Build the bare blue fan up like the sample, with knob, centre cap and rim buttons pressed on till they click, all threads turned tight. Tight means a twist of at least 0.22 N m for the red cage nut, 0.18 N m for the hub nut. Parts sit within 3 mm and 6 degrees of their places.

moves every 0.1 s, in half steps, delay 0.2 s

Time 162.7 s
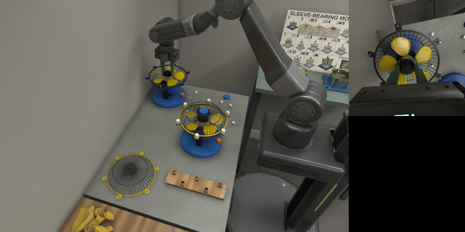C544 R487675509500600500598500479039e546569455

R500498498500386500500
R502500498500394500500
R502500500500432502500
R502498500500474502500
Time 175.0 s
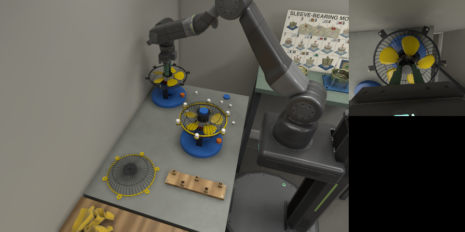C544 R487676509500600500532500595027e546569454

R502498498500500500512
hold
hold
hold
hold
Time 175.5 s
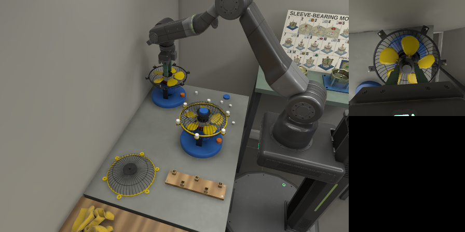C544 R487676509500600500532500595039e546569454

hold
R502500500500454500500
R502500500500408500500
R502498498500388500500
R502498498500386500500
R502498498500386500500
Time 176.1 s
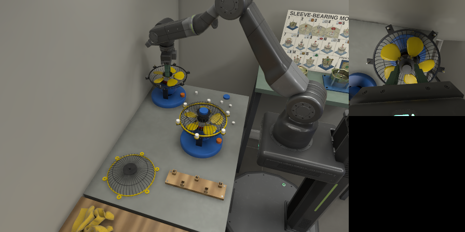C544 R487676509500600500489500599039e546569455

R502498500500386500500
R502498498500386500500
R500498498500386500500
R500498498500386500500
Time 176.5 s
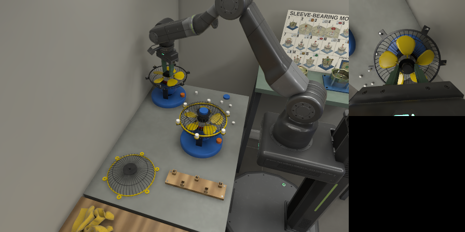C544 R487676509500600500419500559039e546569455

R502498498500386500500
R502498498500386500500
R502498500500386500500
R502498500500386500500
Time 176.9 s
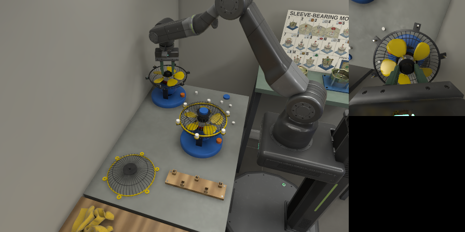C544 R487676508500600500402500479039e546569455

R502500498500388500500
R502498498500386500500
R502498498500386500500
R502498498502386500500
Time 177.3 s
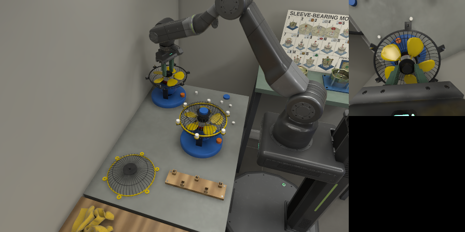C544 R487676509500600500441500419039e546569455

R502498498502386500500
R502498498500386500500
R500498500500386500500
R500500500500386500500
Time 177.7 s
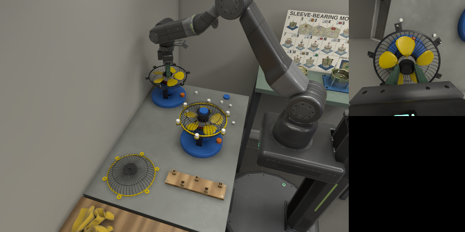C544 R487676508500600500531500405039e546569455

R502498498500386500500
R502498498500388500500
R502498498500386500500
R502498498500386500500
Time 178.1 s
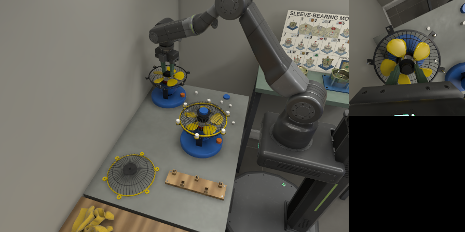C544 R487676509500600500587500450039e546569455

R502498498500386500500
R502498500500386502500
R502498500500394502500
R502498498500434500500
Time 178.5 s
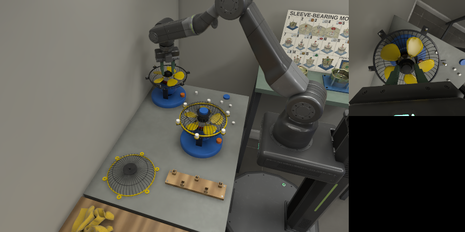C544 R487676509500600500595500531039e546569455

R502498498502474500500
hold
hold
R500498498500502500460
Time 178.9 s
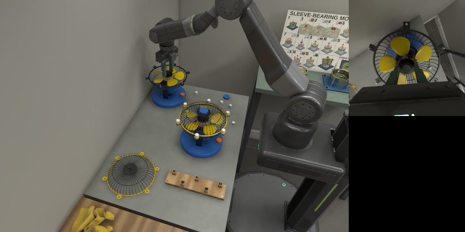C544 R487676509500600500568500574039e546569455

hold
hold
hold
hold
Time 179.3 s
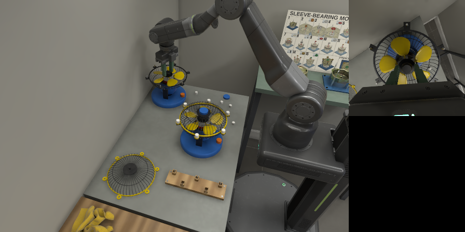C544 R487676509500600500568500573029e546569454

hold
R502500498500546500500
R502500498500592500500
R502500498500612500500
R502500498500614500500
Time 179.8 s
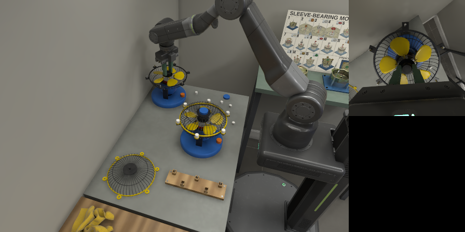C544 R487676509500600500583500556028e546569454

R504500500500614500500
R504500500500614502500
R504500500500614502500
R504500498500614500500
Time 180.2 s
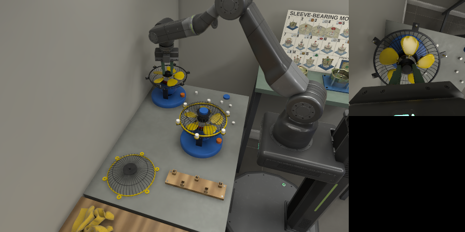C544 R487676509500600500597500477028e546569455

R504500498500614500500
R504500498500614500500
R504500498500614500500
R504500498500614500500
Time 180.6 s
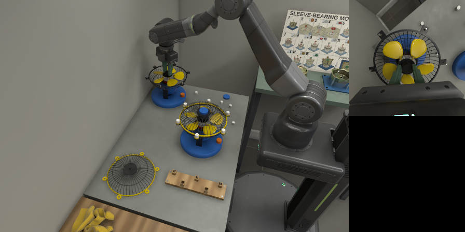C544 R487676509500600500548500412028e546569455

R504500498500614500500
R504500498500614500500
R504500498500614500500
R504500498500614500500
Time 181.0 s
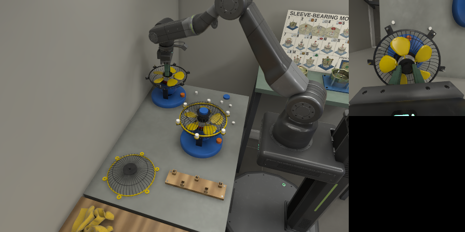C544 R487676509500600500467500406028e546569455

R504500498500614500500
R504500498500614500500
R504500498500614500500
R504500498500614500500
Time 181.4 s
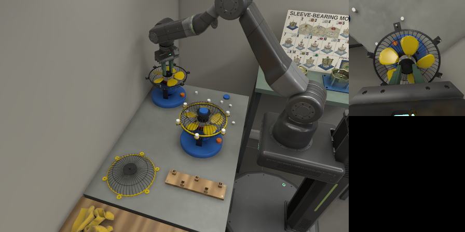C544 R487676509500600500408500461028e546569455

R504500498500614500500
R504500498500614500500
R504500498500614500500
R504500498500614500500
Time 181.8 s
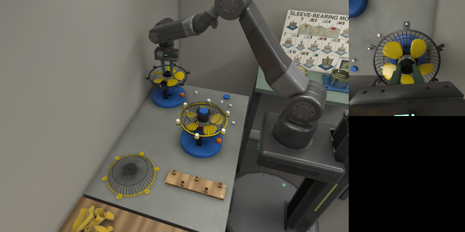C544 R487676509500600500410500543028e546569455

R502500498500614500500
R502500498500614500500
R502500498500614500500
R502500498500606500500
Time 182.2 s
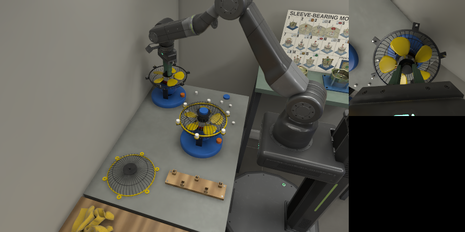C544 R487676509500600500471500596028e546570455

R502500498500566500500
R502500498500526500500
hold
hold
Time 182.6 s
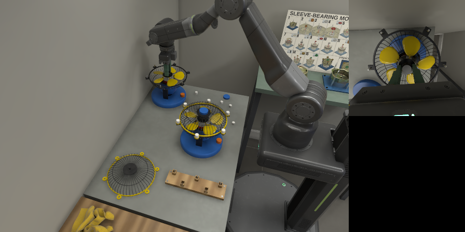C544 R487676509500600500531500595028e546570455

R502500498500498500510
hold
hold
hold
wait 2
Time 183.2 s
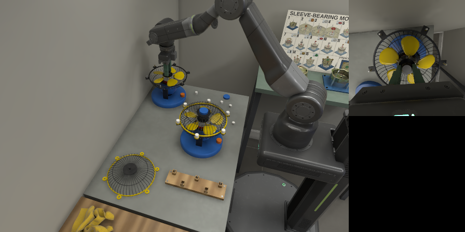C544 R487676509500600500532500595037e546570455

R502496500
hold
hold
hold
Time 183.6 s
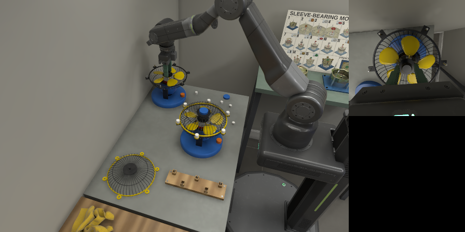C544 R487676509500600500531500595038e546570455

R502498498500456500500
R502498498500414500500
R502498498500396502500
R502498498500394502500
R502498498502392500500
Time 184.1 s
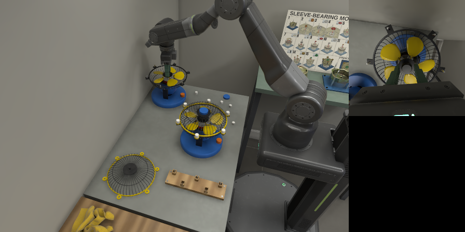C544 R487676509500600500492500600038e546569455

R500500498502392500500
R500500498500394500500
R502498500500394500500
R502498500500394500500
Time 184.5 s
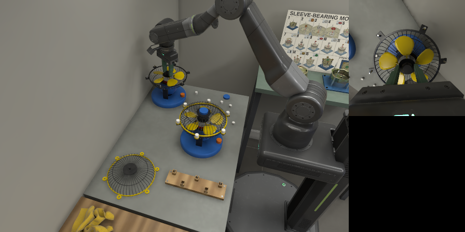C544 R487676508500600500423500564038e546569455

R502498498500394500500
R502498498500394500500
R502498498500394500500
R502498498500394500500
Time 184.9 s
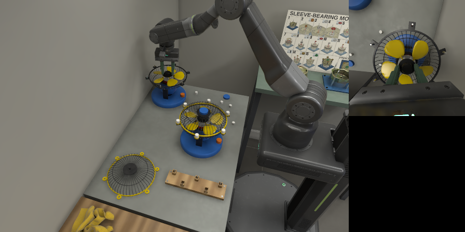C544 R487676509500600500400500492038e546569455

R502498500502400500500
R502498500502436500500
R502498498500476500500
hold
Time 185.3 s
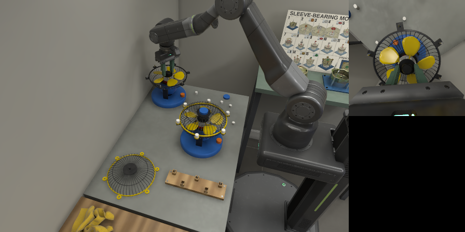C544 R487676509500600500431500427038e546569455

hold
R502500498500500500461
hold
hold
hold
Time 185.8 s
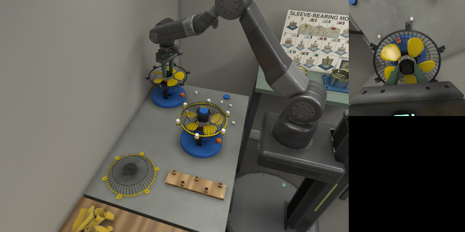C544 R487676509500600500435500424038e546569455

hold
hold
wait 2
R502498500500542500500
R502498500500584500500
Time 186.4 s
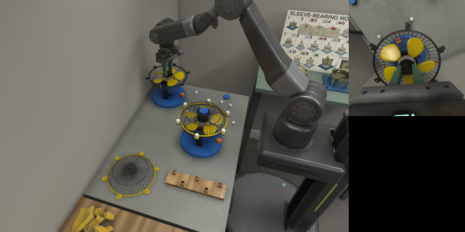C544 R487676508500600500435500424027e546569455

R502498500500602500500
R502498500500604500500
R502498500500604500500
R502498500500602500500
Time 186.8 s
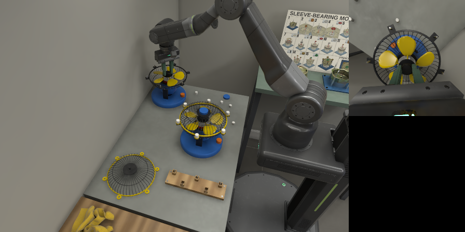C544 R487676508500600500404500472027e546569455

R502498500500602500500
R504498500500604500500
R504498500500604500500
R504498500500596500500
